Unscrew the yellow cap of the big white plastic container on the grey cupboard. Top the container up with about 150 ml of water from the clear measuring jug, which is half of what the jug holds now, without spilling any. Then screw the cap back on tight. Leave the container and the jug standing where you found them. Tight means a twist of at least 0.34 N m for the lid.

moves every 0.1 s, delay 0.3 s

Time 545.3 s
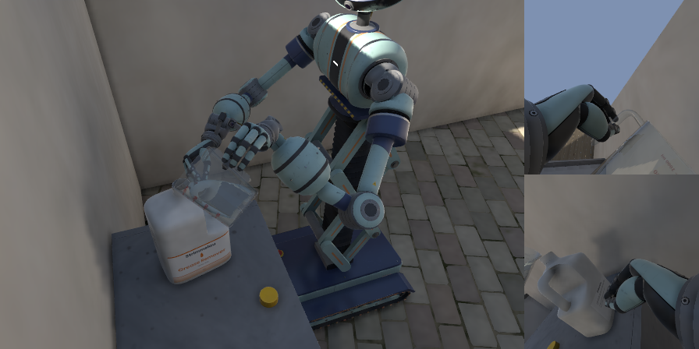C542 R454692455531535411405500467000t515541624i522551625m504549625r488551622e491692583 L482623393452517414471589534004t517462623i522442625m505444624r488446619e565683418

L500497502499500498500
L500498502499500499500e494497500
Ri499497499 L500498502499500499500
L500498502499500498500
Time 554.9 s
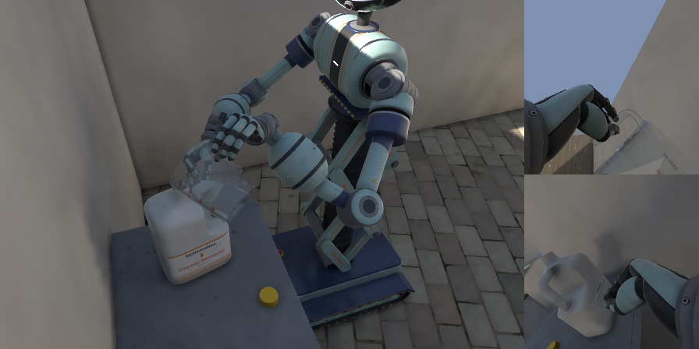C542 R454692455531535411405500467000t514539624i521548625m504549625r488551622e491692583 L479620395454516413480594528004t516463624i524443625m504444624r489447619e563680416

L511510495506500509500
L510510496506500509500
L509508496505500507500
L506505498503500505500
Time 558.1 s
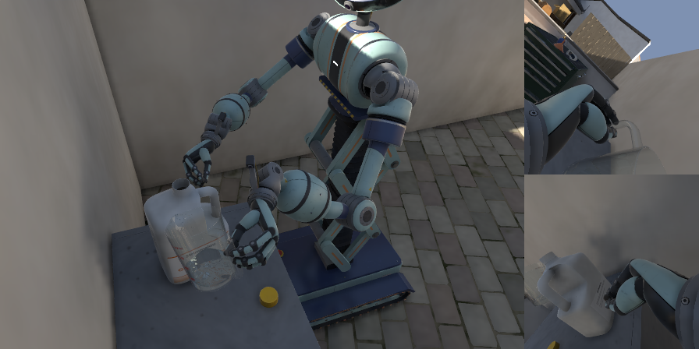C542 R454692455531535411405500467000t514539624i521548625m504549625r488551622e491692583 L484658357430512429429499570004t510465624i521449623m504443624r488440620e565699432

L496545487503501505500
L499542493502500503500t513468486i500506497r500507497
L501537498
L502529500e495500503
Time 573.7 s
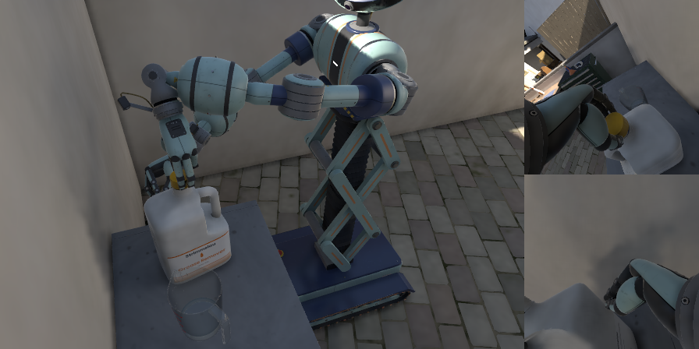C542 R430681427512535407401500487000t514539623i521548625m504549625r488551622e489664549 L452648411501600499452501588040t516482624i524426625m506428625r490457556e525612439

hold
L506502502
L506503502
L506505502
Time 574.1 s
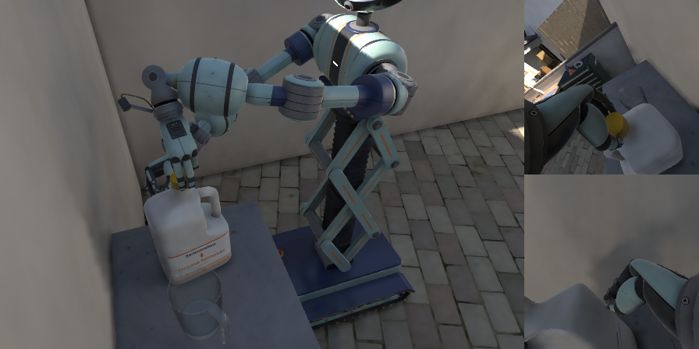C542 R430681427512535407401500487000t514539623i521548625m504549625r488551622e489664549 L451648412501600500452501588040t516482624i524426625m506428625r490457556e524612439

L505506502
L505507502
L505500502
hold
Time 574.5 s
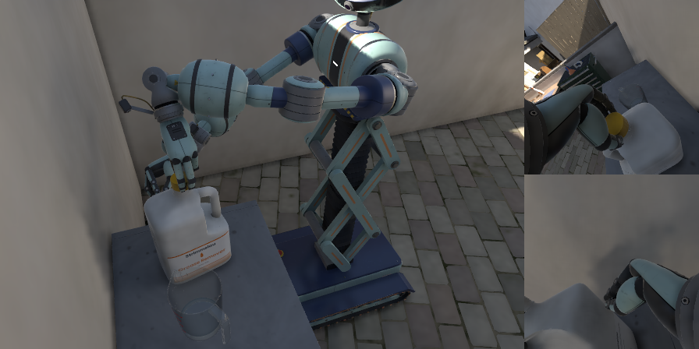C542 R430681427512535407401500487000t514539623i521548625m504549625r488551622e489664549 L452649411501600499452501588040t516482624i524426625m506428625r490457556e525613438

hold
hold
hold
hold
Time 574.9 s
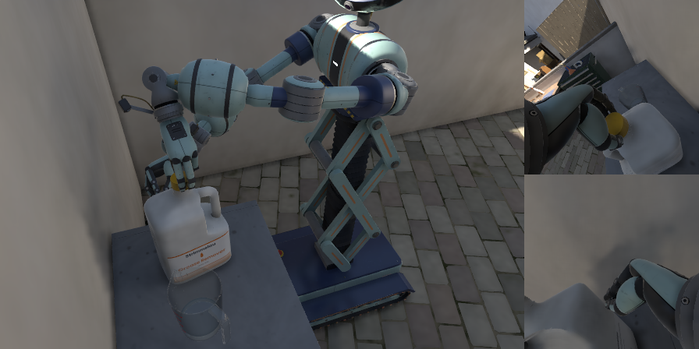C542 R430681427512535407401500487000t514539623i521548625m504549625r488551622e489664549 L451649411501600500452501588040t516482624i524426625m506428625r490457556e525613439

L506502502
L505503502
L505505502
hold
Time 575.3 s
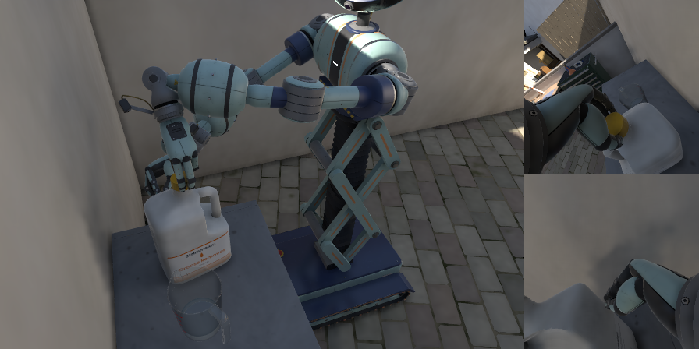C542 R430681427512535407401500487000t514539623i521548625m504549625r488551622e489664549 L452649411501600500452501588040t516482624i524426625m506428625r490457556e525613439

hold
hold
hold
L505503501
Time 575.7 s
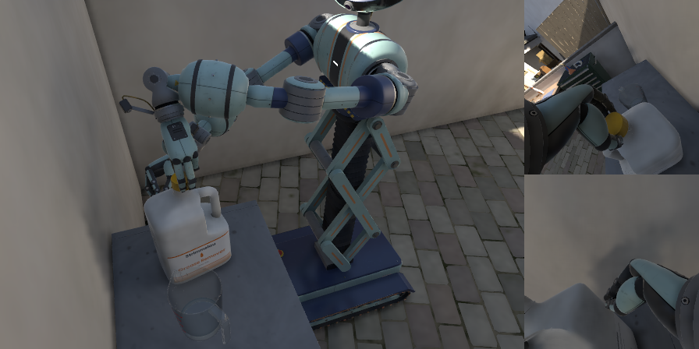C542 R431681427512535407401500487000t514539623i521548625m504549625r488551622e489664549 L452649412501600500452501588040t516482624i524426625m506428625r490457556e525613438

hold
L505502502500499500500t500479496
L505502501
L504502501
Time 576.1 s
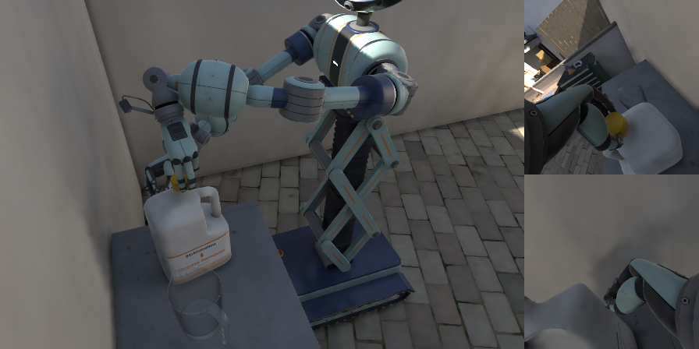C542 R430681427512535407401500487000t514539623i521548625m504549625r488551622e489664549 L452649411501600500452501588040t515482624i524426625m506428625r490457556e525613438

L505501503
hold
L506502503
L506503503
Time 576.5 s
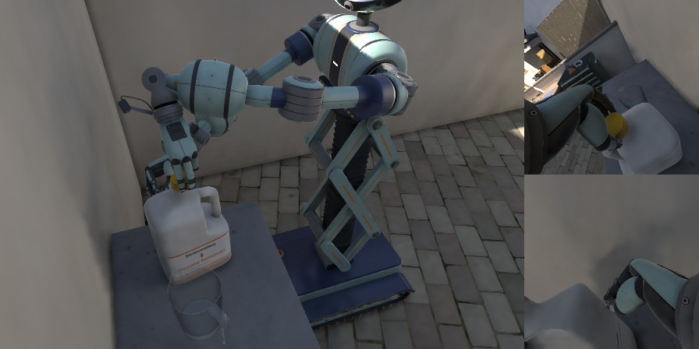C542 R430681427512535407401500487000t514539623i521548625m504549625r488551622e489664549 L451649412501600500451501587040t514482624i524426625m506428625r490457556e524613439

L505504503t503479495i498510498
L505504502
hold
L505503501
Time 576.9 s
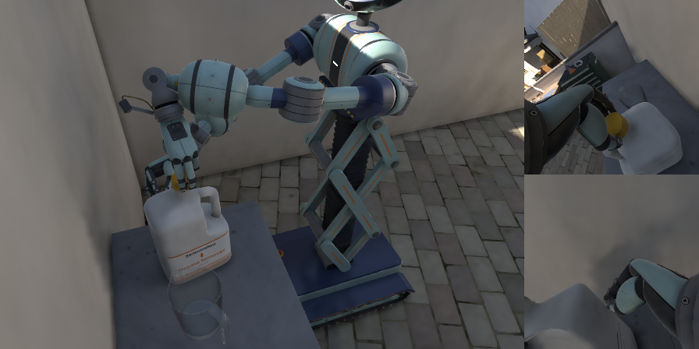C542 R430681427512535407401500487000t514539623i521548625m504549625r488551622e489664549 L452650412501600500451501587040t514482624i524426625m506427625r490457556e525613438

L505504501500500500500
R508500503
L506502502499500501500
L506503502
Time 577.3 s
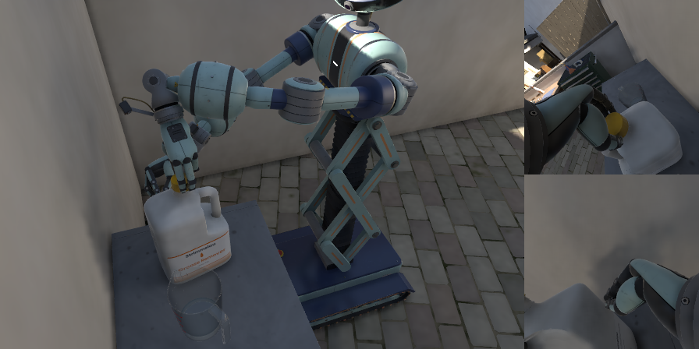C542 R430681427512535407401500487000t514539623i521548625m504549625r488551622e489664549 L451651412501600500451501587040t515482624i524426625m506428625r490457556e525614438

L506504502
L505504502
L505504501
L505503501500501501500
